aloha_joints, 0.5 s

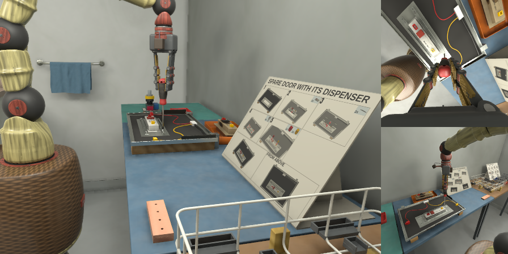R joints -3 -6 20 93 0 73 121, 510 24 187, -1 0 -100, 88 -47 -1, 30. Torso joints 80. Camera 431 -1037 301, 17 95 -25, 99 -17 2
[-0.047, -0.098, 0.343, 1.627, 0.001, 1.274, 2.109, 0.23, 0.080]

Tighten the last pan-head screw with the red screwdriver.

[-0.046, -0.104, 0.340, 1.626, 0.001, 1.278, 2.239, 0.00, 0.080]
